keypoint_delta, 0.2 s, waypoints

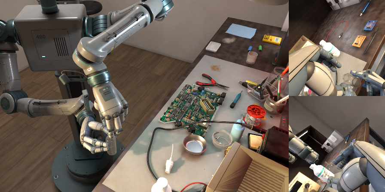R -110 604 490, 90 -2 -44, -44 -1 -90, 25, tips 15 28 122, 23 67 123, 5 68 123, -8 29 64, -17 31 57. L -103 541 490, 0 100 0, -55 0 83, 36, tips 15 -21 122, 24 -73 123, 6 -73 123, -9 -31 78, -18 -32 70. Camera 694, 0 65 76, 100 0 0

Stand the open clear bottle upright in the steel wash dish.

R500500500493500486507500514t503525491i499487497m500488495r500500498l501500501 L497501502501500494495500501t500500500i500500500m500500500r500500499l501500500
